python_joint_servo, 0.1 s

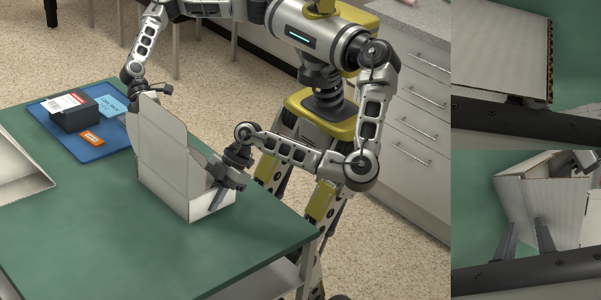R joints 80 58 -105 94 144 -37 2, 476 -154 82, 17 80 -58, 0 59 81, 28. L joints 46 32 -67 107 24 -83 66, 490 110 24, 55 0 -84, 0 100 0, 9. Torso joints 399. Base. Camera 1344 1138 1093, -55 -63 -56, -77 63 4
right.servo_j([1.395, 1.016, -1.829, 1.632, 2.505, -0.651, 0.032])
right.gripper.move(0.028)
left.servo_j([0.803, 0.561, -1.174, 1.875, 0.424, -1.447, 1.149])
left.gripper.move(0.009)
torso.move(0.399)
base.move(0.000, 0.000, 0.000)

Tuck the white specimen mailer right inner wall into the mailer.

right.servo_j([1.419, 0.946, -1.855, 1.671, 2.376, -0.572, 0.189])
right.gripper.move(0.031)
left.servo_j([0.788, 0.562, -1.186, 1.858, 0.389, -1.411, 1.158])
left.gripper.move(0.006)
